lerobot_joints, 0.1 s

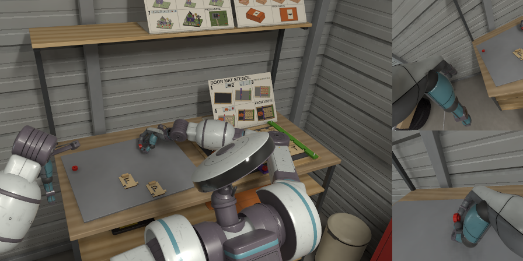R joints 119 37 -87 89 64 -37 80, 925 17 20, 6 67 -74, 100 -5 3, 10, tips 24 36 133, 26 76 135, 9 56 79. L joints 28 85 61 130 90 -110 46, 455 476 303, 0 1 -100, -97 -26 0, 119, tips 21 14 152, 30 -130 154, 6 -130 154. Torso joints 282. Base. Camera -449 439 1021, 75 -40 -53, -44 -90 6
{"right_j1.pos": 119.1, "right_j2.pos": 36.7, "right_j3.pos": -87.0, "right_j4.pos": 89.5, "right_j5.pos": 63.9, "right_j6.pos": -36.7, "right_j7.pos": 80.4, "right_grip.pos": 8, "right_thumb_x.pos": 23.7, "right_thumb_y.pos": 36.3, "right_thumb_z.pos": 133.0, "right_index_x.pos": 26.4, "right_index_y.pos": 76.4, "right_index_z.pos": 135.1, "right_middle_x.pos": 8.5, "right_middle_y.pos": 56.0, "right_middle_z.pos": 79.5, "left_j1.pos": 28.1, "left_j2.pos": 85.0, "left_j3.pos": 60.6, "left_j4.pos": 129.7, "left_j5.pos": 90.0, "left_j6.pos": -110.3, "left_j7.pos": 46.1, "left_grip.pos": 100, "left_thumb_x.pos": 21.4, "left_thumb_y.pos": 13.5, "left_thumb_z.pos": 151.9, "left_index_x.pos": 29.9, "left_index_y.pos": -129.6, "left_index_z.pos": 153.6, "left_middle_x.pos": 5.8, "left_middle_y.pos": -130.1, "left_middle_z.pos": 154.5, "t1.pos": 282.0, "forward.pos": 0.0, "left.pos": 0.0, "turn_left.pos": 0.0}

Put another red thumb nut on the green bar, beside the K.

{"right_j1.pos": 116.4, "right_j2.pos": 37.8, "right_j3.pos": -85.8, "right_j4.pos": 89.3, "right_j5.pos": 64.9, "right_j6.pos": -30.7, "right_j7.pos": 81.6, "right_grip.pos": 0, "right_thumb_x.pos": 24.2, "right_thumb_y.pos": 41.0, "right_thumb_z.pos": 131.3, "right_index_x.pos": 26.6, "right_index_y.pos": 71.7, "right_index_z.pos": 133.4, "right_middle_x.pos": 8.5, "right_middle_y.pos": 56.0, "right_middle_z.pos": 79.4, "left_j1.pos": 28.1, "left_j2.pos": 84.8, "left_j3.pos": 60.6, "left_j4.pos": 129.8, "left_j5.pos": 89.8, "left_j6.pos": -110.3, "left_j7.pos": 46.0, "left_grip.pos": 100, "left_thumb_x.pos": 21.4, "left_thumb_y.pos": 13.5, "left_thumb_z.pos": 151.9, "left_index_x.pos": 29.9, "left_index_y.pos": -129.6, "left_index_z.pos": 153.6, "left_middle_x.pos": 5.8, "left_middle_y.pos": -130.1, "left_middle_z.pos": 154.5, "t1.pos": 283.2, "forward.pos": 0.0, "left.pos": 0.2, "turn_left.pos": 0.0}
